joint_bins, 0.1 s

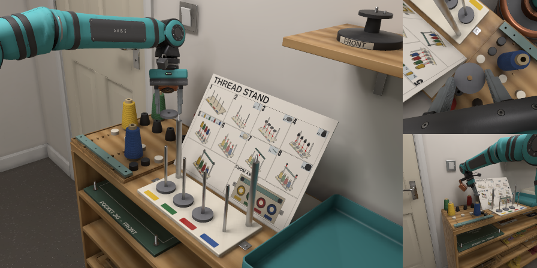R joints 13 10 89 -17 94 -50, 682 -205 161, -29 -23 -93, -61 79 0, 53. Camera -221 -841 648, 77 44 -46, 52 -86 4

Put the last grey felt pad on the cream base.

136 125 129 138 136 156 110
